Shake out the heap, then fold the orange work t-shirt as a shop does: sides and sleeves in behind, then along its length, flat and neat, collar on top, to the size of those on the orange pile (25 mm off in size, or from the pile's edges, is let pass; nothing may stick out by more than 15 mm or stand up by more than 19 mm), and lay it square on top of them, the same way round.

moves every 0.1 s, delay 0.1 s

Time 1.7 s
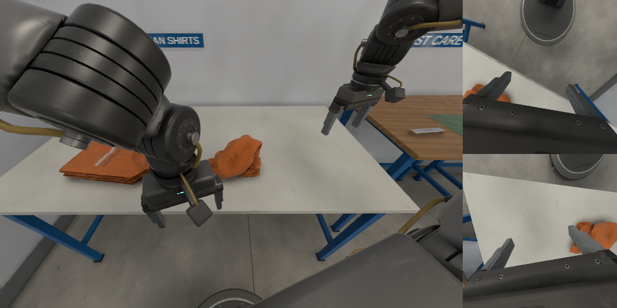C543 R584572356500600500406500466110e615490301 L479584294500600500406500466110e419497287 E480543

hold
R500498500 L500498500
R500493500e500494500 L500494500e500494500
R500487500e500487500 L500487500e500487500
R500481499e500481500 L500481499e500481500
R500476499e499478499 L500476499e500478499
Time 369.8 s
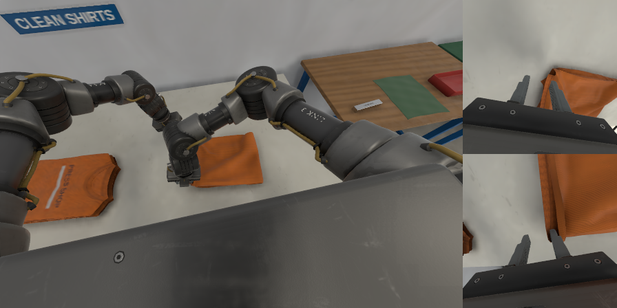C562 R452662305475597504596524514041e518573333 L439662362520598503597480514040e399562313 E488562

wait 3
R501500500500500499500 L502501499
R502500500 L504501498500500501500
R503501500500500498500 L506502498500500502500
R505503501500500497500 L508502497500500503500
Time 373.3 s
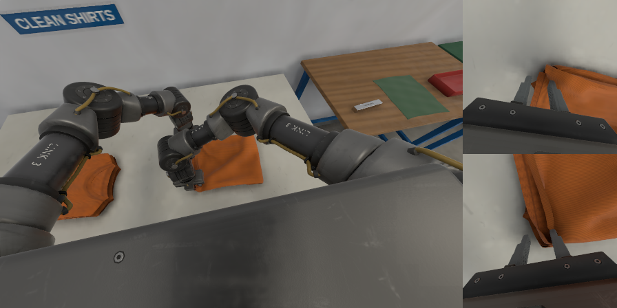C562 R460677306499600506599500514032e509580325 L452678358500600500599500514026e422572318 E488562

R505500501500501500491 L503500500500500500494
R506500501 L504500501
R506499500500500500492 L504500500500500500493
R505500501 L504500500
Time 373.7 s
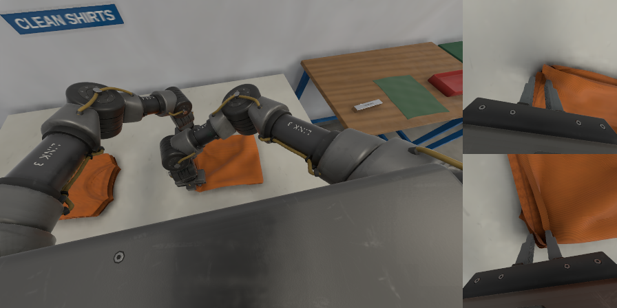C562 R462677307499600507599500514015e510580326 L453678358500600500599500514014e423572318 E488562

R504500501500500500493 L504499500500500500495
R504500500 L504500501
R504500500500500500495 L504500501500500500493
R504500500 L503500500
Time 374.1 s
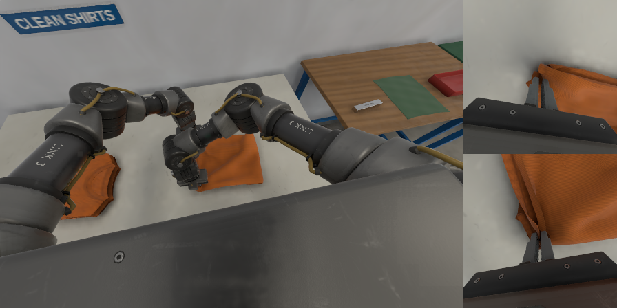C562 R463677307499600507599500514002e512580327 L455678358500600500599500514000e425573318 E488562

R504500500 L503499500
hold
hold
hold
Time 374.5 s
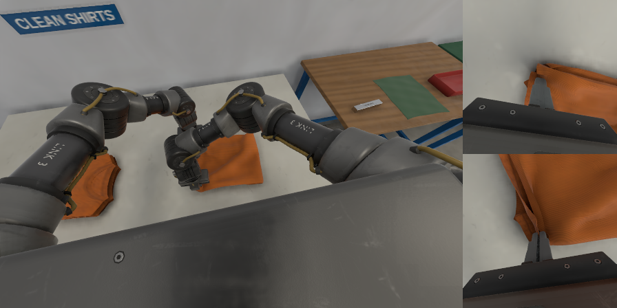C562 R464677307499600507599500514002e512580327 L455678358500600500599500514000e425573318 E488562

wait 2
R501500500 L501500500
hold
R501498500 L501499500
R501496500 L501497500
R501494501 L501494501
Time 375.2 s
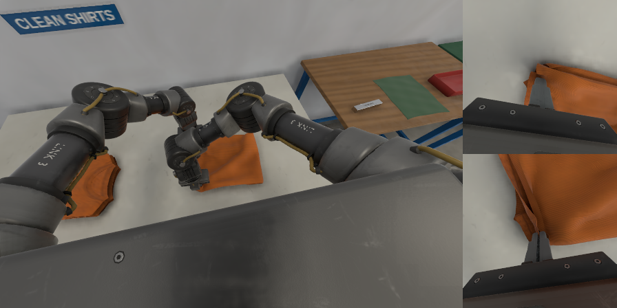C562 R465677307499600507599500514002e513580328 L456677359500600500599500514000e425572318 E488562

R502493501 L502492501
R502491501 L503490501
R503490501 L503489501
R503490501 L502489501
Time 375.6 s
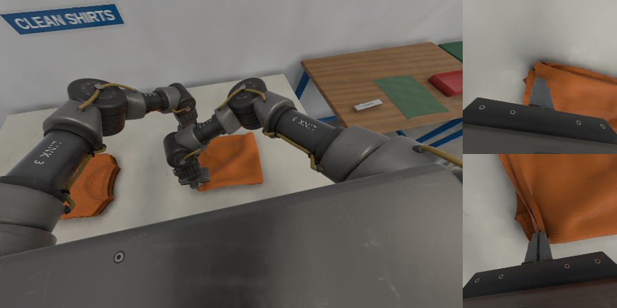C562 R465673307499600507599500514002e513577329 L457673359500600500599500514000e425570319 E488562

R502491500501500500500 L502491500
R501493500 L502493500
R501495500 L501495500
hold
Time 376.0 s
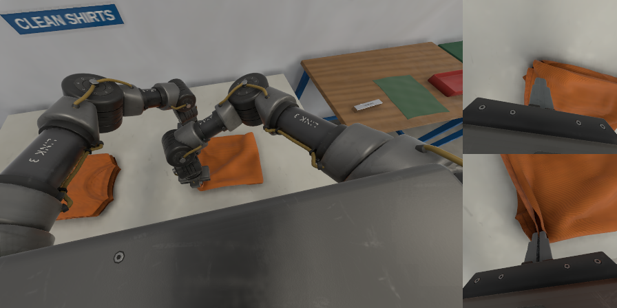C562 R466670308499600508599500514002e514576330 L457670359500600500599500514000e425568319 E488562

hold
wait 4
R499500499
hold
hold
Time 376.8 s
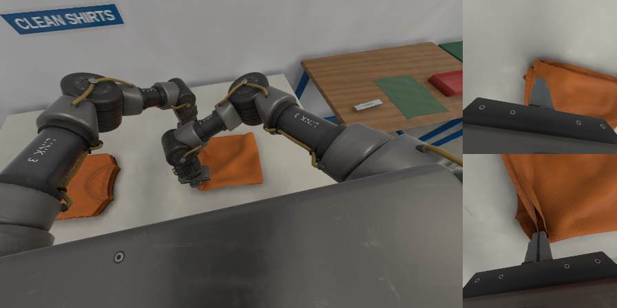C562 R466670307499600508599500514002e513576330 L457670359500600500599500514000e425568319 E488562

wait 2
L498500500500500499510
L495500499500500497513
L491501498501499495500
R500500500 L489502498501499493518
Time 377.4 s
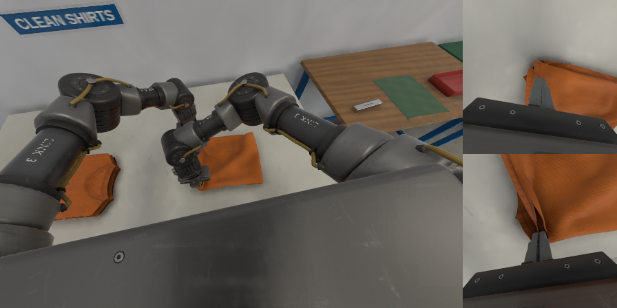C562 R466670307499600508599500514002e513576330 L456670359503600500599497514013e420568318 E488562

L488504498501500491500
L489505498501500490511
L492507498502500489500
L495507499502500490504
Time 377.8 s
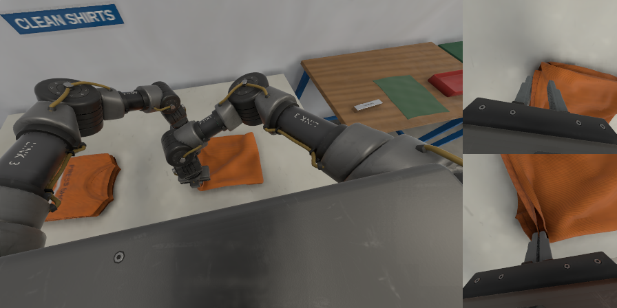C562 R466670307499600508599500514002e514576330 L452672358515599502598485515035e408570315 E488562

L497508500501500492500
L499509500501500495500
L500511499500500497500
L500511500
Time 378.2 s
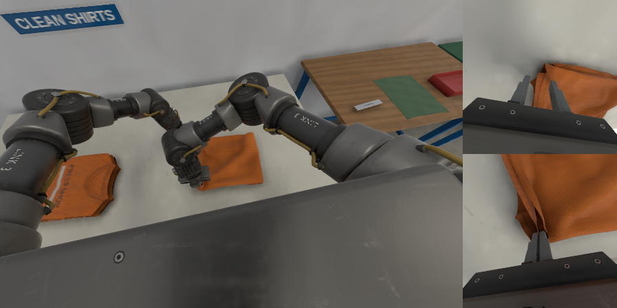C562 R466670308499600508599500514002e514576330 L451676358525597504596475514039e405574313 E488562

L501509500
L501507500
hold
hold
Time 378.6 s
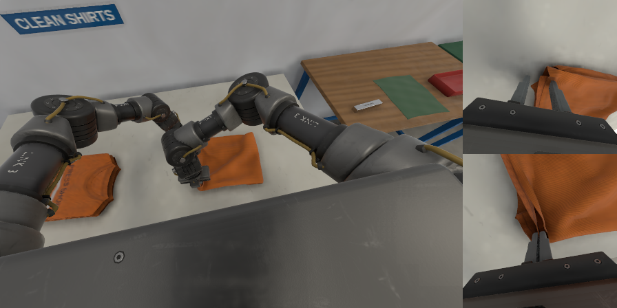C562 R466670307499600508599500514002e514576330 L451679358526597503596474514039e406576313 E488562

hold
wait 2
L501499500500500500494
L503499500501500500487
L504499500
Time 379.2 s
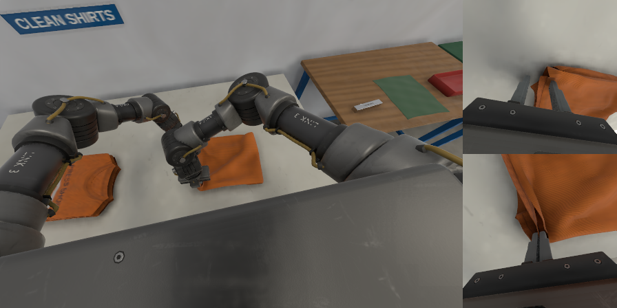C562 R466670307499600508599500514002e514576330 L451679358526597504596474514028e406576313 E488562

L504499500500500500492
L504499500
L504499501500501500493
L504499501
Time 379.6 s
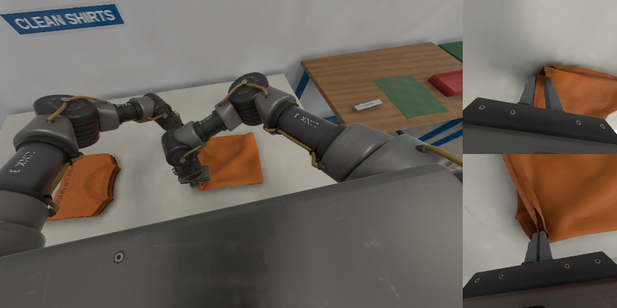C562 R466670307499600508599500514002e514576330 L453679358526597504596474514013e407576313 E488562

L504498501500500500495
L504498500
L504499500500500500495
L504499500
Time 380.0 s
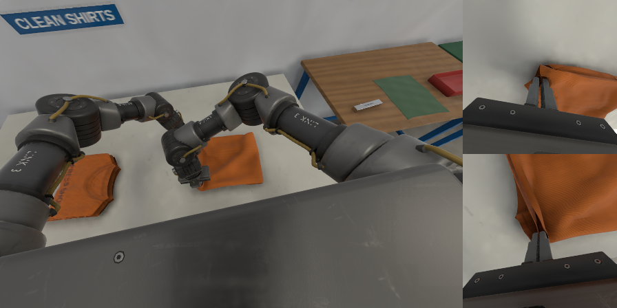C562 R466670307499600508599500514002e514576330 L454678359526597504596474514002e408576313 E488562

L503499501
L502499501
L501500500
hold
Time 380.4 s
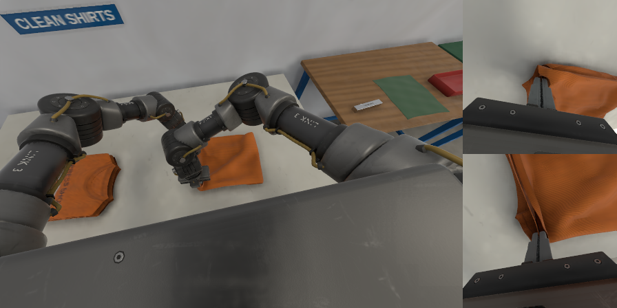C562 R466670307499600508599500514002e514576330 L455678359526597504596474513002e409576314 E488562

hold
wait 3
L500497500
R500499500 L500494500500500501500
L500490500500500502500
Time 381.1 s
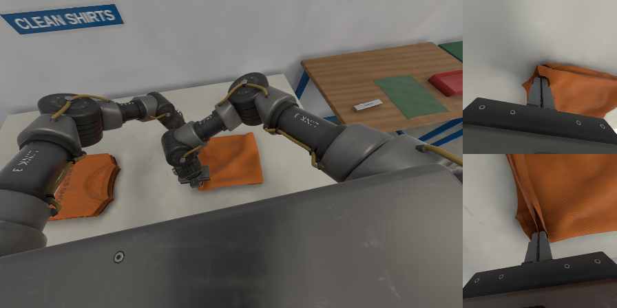C562 R466670307499600508599500514002e514575330 L455677359526597504596474513002e408575314 E488562

L501488500500500503500
R501499501499500500500 L501487501500500504500
L502487501499500504500
R501499502 L503490502499500504500
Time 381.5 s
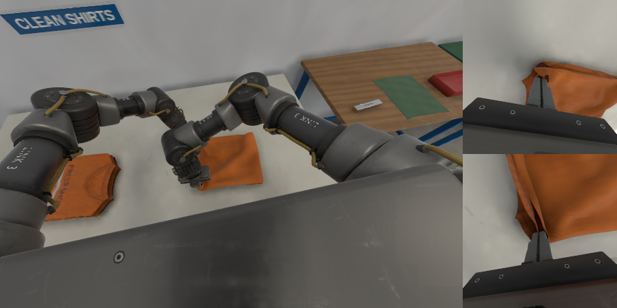C562 R466670308499600507599500514002e514575330 L455672359521598504597478514002e409571315 E488562

R501499502 L504493503499500504500
R503498504 L507496505
R505498505 L511497506
R506499506 L513498506
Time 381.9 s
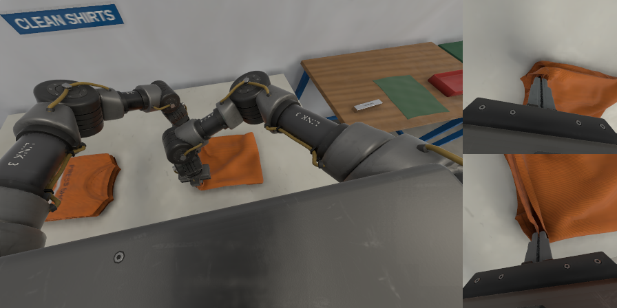C562 R467669309499600507599500514002e516575332 L458670361517598503597483514002e415569317 E488562

R505499505e502495503 L512499506
R504502503 L508502504
R502505501 L503506501
R500509500 L500509500
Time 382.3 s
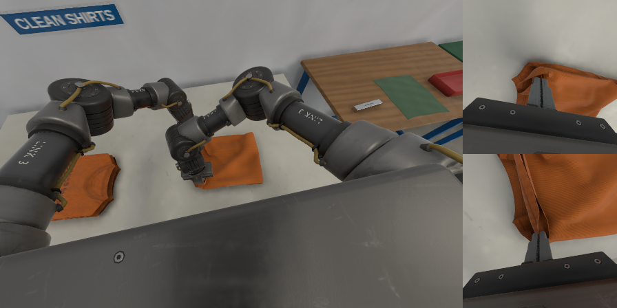C562 R469670311499600507599500514002e516574332 L462670363517598502598483514002e419570318 E488562

R499510500 L499511500
R500510500 L500510500
R501508500 L501508500
L501504500
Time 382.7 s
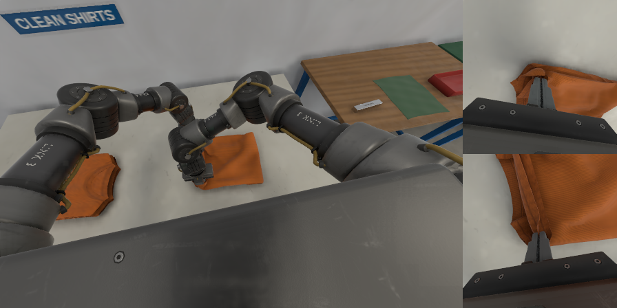C562 R469674311499600507599500514002e517577331 L462674363517598502597483514002e421573317 E488562

hold
hold
hold
hold
R498499500 L498499500
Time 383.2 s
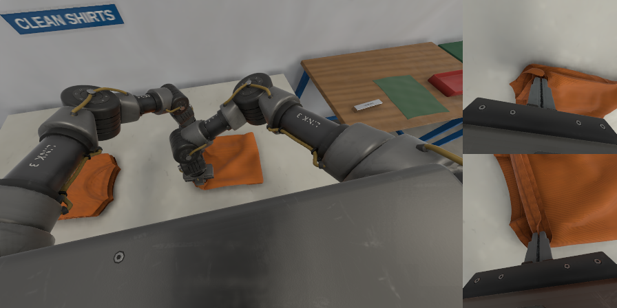C562 R469674311499600507599500514002e517577331 L462675363517598503597483514002e421573317 E488562

R495498500 L495497500
R491496499 L491495500
R489494498 L489493500
R489492499 L488491499
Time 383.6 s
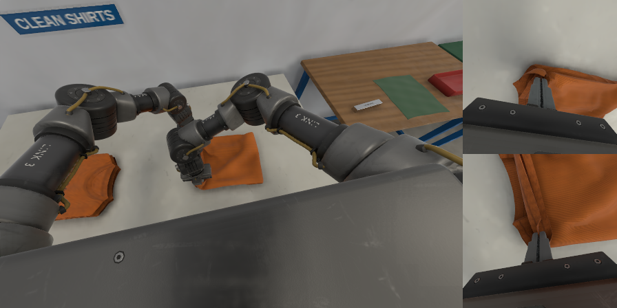C562 R466673310499600506599500514002e514576330 L459673363517598503597483514002e417572317 E488562

R490490500 L489489499e489488501
R492488499 L491487500
R493486499500499500500 L494484500
R495484500 L496484499
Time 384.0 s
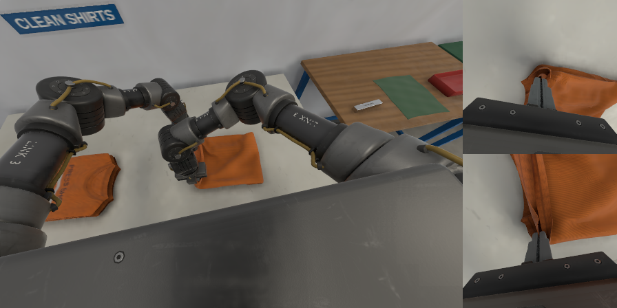C562 R462668310499600507599500514002e512573329 L455668362517598503597483514002e413567317 E488562

R496483500 L496483500
R498483500 L498483500
R500483500 L500483500500500499500
R502483501499500501500 L502483501500500498500
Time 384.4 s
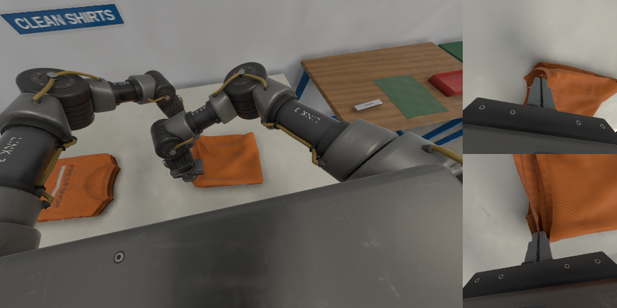C562 R461661310499600507599500515002e511568330 L454661363518598503597482514002e410562317 E488562

R502484501498500502500e506482508 L503484500500500498500
R504484501498500502500e506479508 L504484501500500498500
R506484501498500502500e507481508 L506485501
R506486501 L506486502500500498500
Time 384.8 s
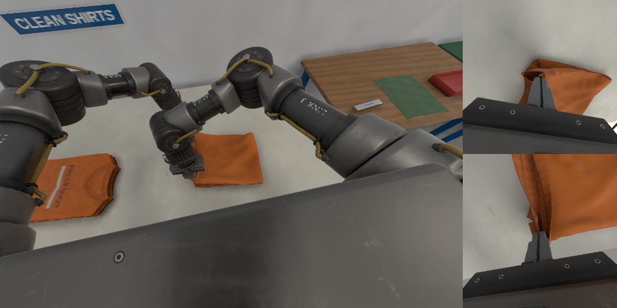C562 R463654311496600504599503515002e514561334 L456655363520598503597479514002e408558317 E488562

R507488502499500501500 L506487501
R506490502499500501500 L505490501
R504493501 L504493501500500499500
R502497500
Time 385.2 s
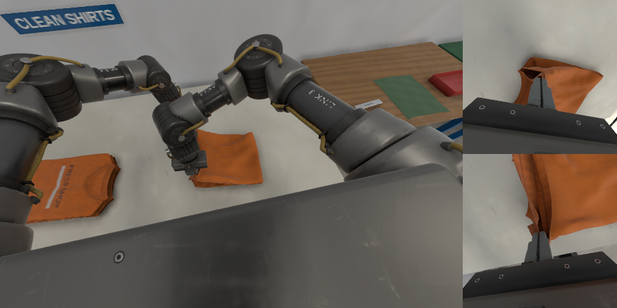C562 R465650311495600503599505515002e517558336 L458650363522597503596478514002e408556317 E488562

L501499500
hold
hold
hold
hold
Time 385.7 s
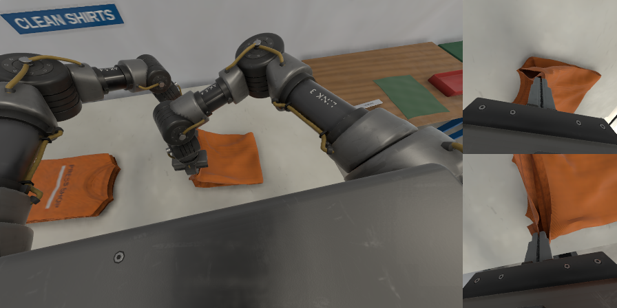C562 R465650311495600503599505515002e517558336 L458650363523597503596477514002e408556317 E488562

hold
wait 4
R502496500499500501500 L502497500
R505493501 L505493501
R508489502498500502500 L508489502500500499500
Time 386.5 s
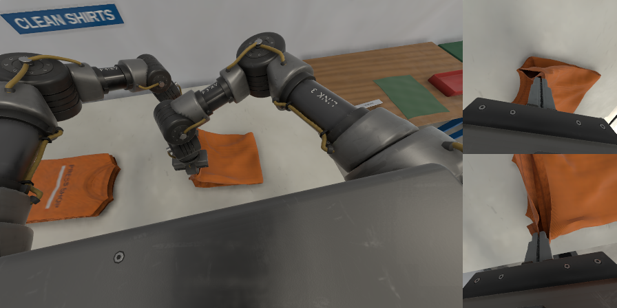C562 R466649311494600502599506515002e519557337 L459649364523597503596477514002e408555317 E488562

R511487502498500502500 L511486502
R514484502497500502500 L513483503501501498500
R516482502497500502500 L516481503501501498500
R516481503497500503500 L516480503500500497500
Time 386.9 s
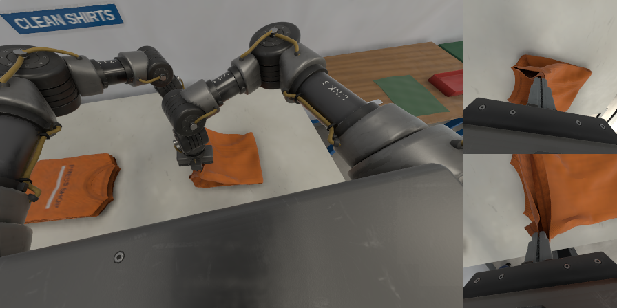C562 R471642312491600499599509514002e527553341 L464642365525597504596475513002e410552318 E488562

R516480503497500503500 L517480503500500497500
R517481503497500503500 L517481503
R517482503497500503500 L517482503501500498500
R518482503497500503500 L517482503501500497500
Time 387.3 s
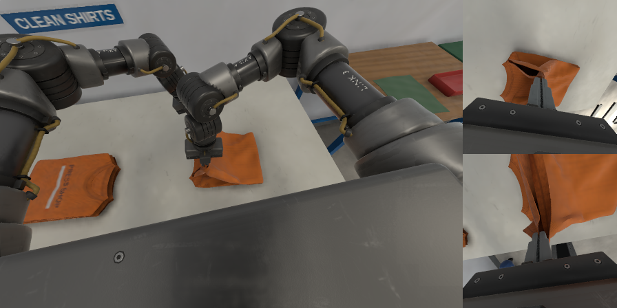C562 R478635314487599495598514514002e538549345 L471635366528596504595472513002e413548319 E488562

R518482503497500503500 L517482504501500497500
R518483503497499504500 L518482503500500497500
R518483503497499504500 L519483503500500496500
R518483503497500504500 L519483503500500496500
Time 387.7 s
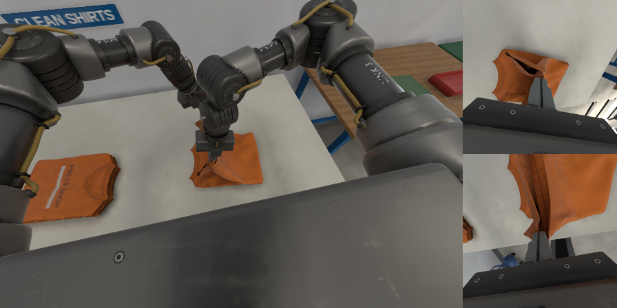C562 R485627315481598491597520514002e551546348 L478627367532594505594467513002e416545319 E488562

R518483503498500504500 L519483504501500497500
R519484503498499504500 L519483503501500497500
R519484503497499504500 L519484502501500496500
R518486502497500504500e532491498 L517486502500500496500
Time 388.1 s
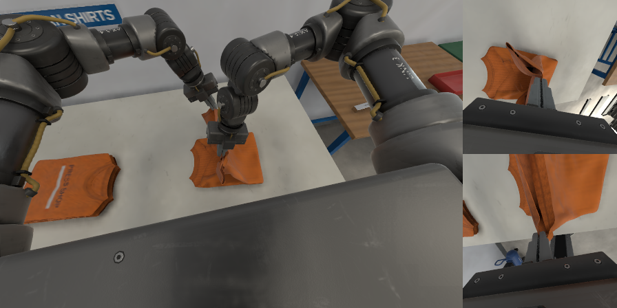C562 R493620316476596488596526514002e565543348 L486620369537593506592463513002e419543320 E488562

R515488502498500503500e526492498 L515487503500500497500
R512491502498500502500 L512490503
R508493502 L508493502501500498500
L504497500500500499500
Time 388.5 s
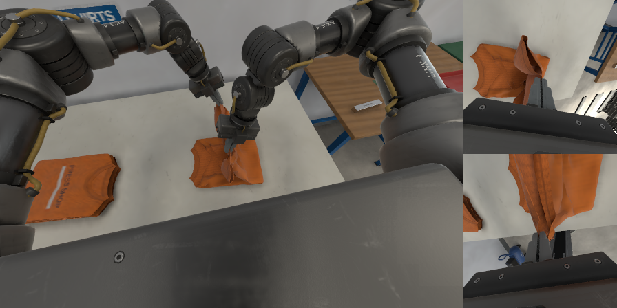C562 R498617317473595485595529513002e573541348 L491617370539592506591460513002e422542321 E488562

hold
R499500499
hold
hold
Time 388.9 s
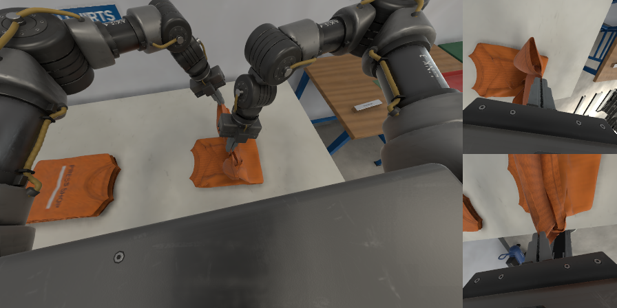C562 R499617317473595485595529513002e574541348 L491617370540592506591460513002e423541320 E488562

R500499500500499501500
hold
R500500500
hold
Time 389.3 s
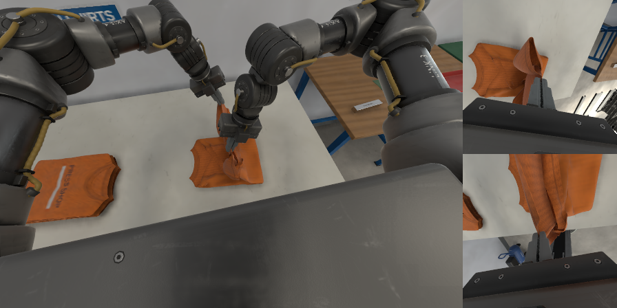C562 R499617317472595485594530514002e574541347 L491617370540592506591460513002e422541320 E488562

hold
hold
hold
L500500500
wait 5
R502497500 L502497500
R505494500 L505494500500500499500
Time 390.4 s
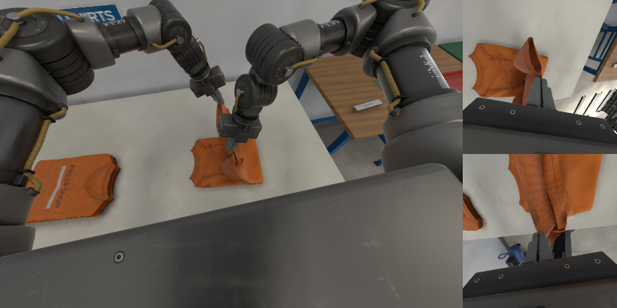C562 R499617317472595485594530514002e575541347 L492616370540592506591460513002e423541320 E488562

R509490501499500501500 L509490501501500498500
R513488501498500502500 L512488501501500498500
R516486501498500503500 L516486502500500498500
R518485502499499503500 L518485503500500498500
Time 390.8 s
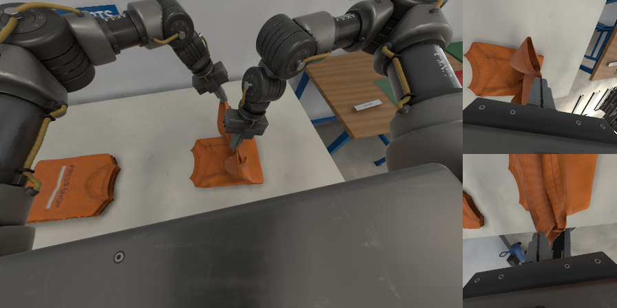C562 R504612318470594483594532513002e583539346 L496612370542591506590458512002e425539321 E488562

R519485502498499503500 L519485503500500497500
R519486502 L519486502501500497500
R519487502498500502500 L518487502501500497500
R519488502498499503500 L519488503501500497500
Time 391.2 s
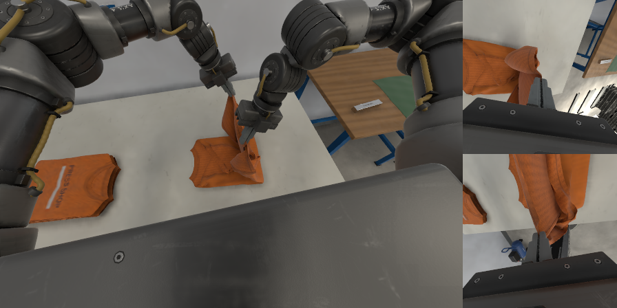C562 R511606319467592481592536513002e594536342 L504606371545589507588454512002e430537321 E488562

R519489503498499503500 L520489503500500497500
R521490503498499503500 L521490503500500497500
R521491503498500503500 L521491503501500497500
R521492502498500503500 L521492503501500497500
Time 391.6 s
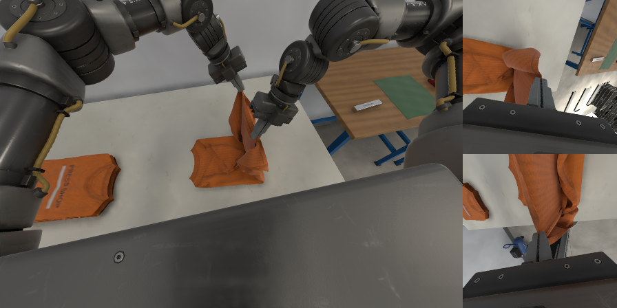C562 R520602320463590479591540513002e607536337 L512602373549587507586451512002e437536321 E488562

R521492502498499503500 L522492503501500497500
R522493503e527498483 L522492502500500497500
R523495503498499502500e526498482 L522493503500500497500
R523496503498499503500 L523495503501500497500
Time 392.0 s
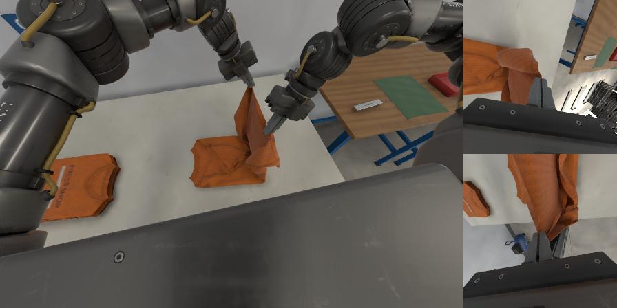C562 R529599321460589476589544513002e618536330 L521599374552585507584447512002e445535320 E488562

R522499503 L523498503501500497500
R522502503499500501500 L522502503501500497500
R520505503498500500500 L520505503501500497500
R517506502 L517507503
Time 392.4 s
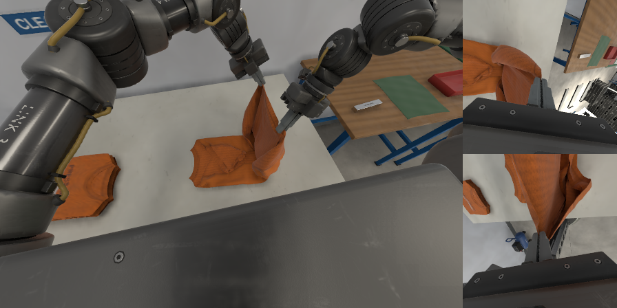C562 R538599323458587474588546513002e627538323 L530599375555583508582444511002e453537319 E488562

R512506501499499499500 L513506502500500498500
R508505501 L509505501
R504503501
hold
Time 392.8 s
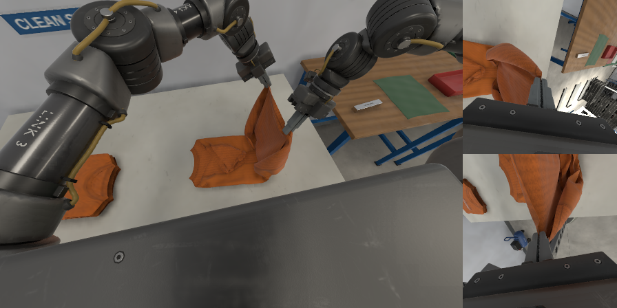C562 R542601323459587473588546513002e629539321 L534601376557582508581443511002e458539318 E488562

hold
hold
L500500500
hold
